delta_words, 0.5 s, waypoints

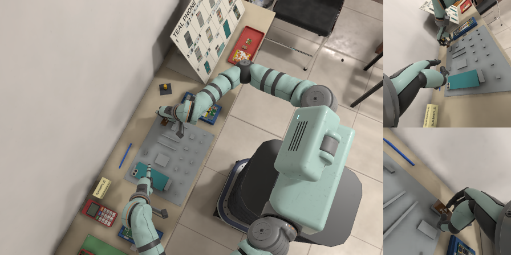R -102 1219 411, -3 100 0, -87 -3 48, 10, tips 15 23 90, 15 54 92, 5 36 56. L -155 1142 126, 0 100 0, 8 0 -100, 0, tips 26 -68 76, 22 -117 86, 5 -34 53. Base. Camera 1257, 0 96 29, 100 0 0

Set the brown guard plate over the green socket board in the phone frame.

R right 133 up 2 away 27 ccw 4 tipright 1 close 10t500501499i501495498m500500500 L right 1 up 1 away 1 tipaway 0t500500500i500497496m500501501 B500500500
